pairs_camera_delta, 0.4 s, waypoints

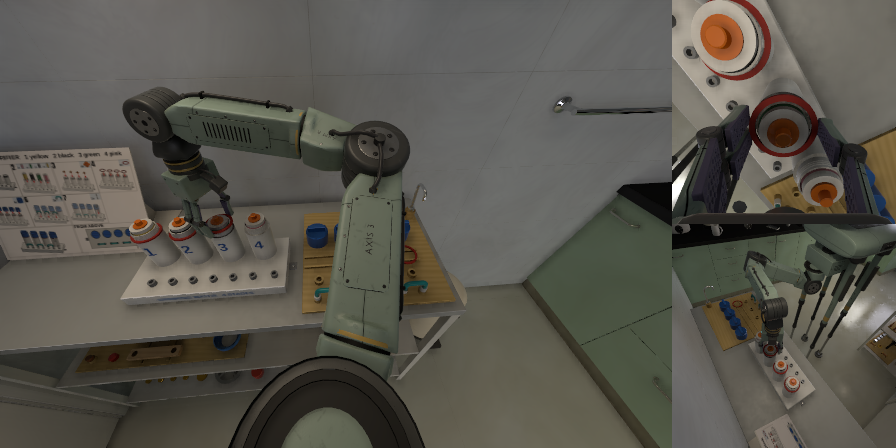R -293 -11 549, 0 69 72, 43 -65 63, 66. Base. Head -5 45. Camera 548, 0 -71 -71

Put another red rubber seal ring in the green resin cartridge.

position x=+0 y=+13 z=+13 rotation rx=+0.0 ry=+0.0 rz=+0.0 grip=-9 | base forward=+0 left=+0 turn_left=+0.0
